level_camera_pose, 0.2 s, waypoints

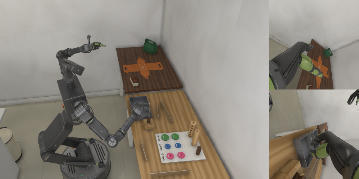R 34 1328 1352, 40 83 39, -61 -7 79, 14, tips 15 32 125, 24 61 125, 6 61 125, -10 40 66, -21 39 60. L -312 990 1951, 86 24 44, 50 -24 -83, 96, tips 15 12 123, 21 -106 124, 4 -106 125, -13 -107 122, -28 -104 102. Base. Camera 1441, 0 62 78, 100 -1 0
R509832588540583539439493579014t500500500i500500500m500500500r500500500l500500500 L422747738586524544550476417096t500500500i500500500m500500500r500500500l500500500 B500500500

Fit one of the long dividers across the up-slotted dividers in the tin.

R508832588540583539439493579015t500499500m500501500r500499499l500501499 L421747738586524544550476417096 B504493491
